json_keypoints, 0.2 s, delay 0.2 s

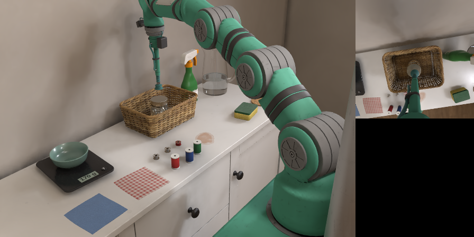R 759 -252 140, 0 0 -100, 0 -100 0, 40. Camera -172 664 665, 60 -66 -45, -75 -66 -4
{"arm": {"points": [758.9, -251.8, 260.2, 758.9, -221.9, 140.2, 758.9, -281.9, 140.2]}}

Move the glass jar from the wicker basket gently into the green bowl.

{"arm": {"points": [758.6, -249.4, 250.2, 758.6, -239.5, 130.2, 758.6, -259.5, 130.2]}}
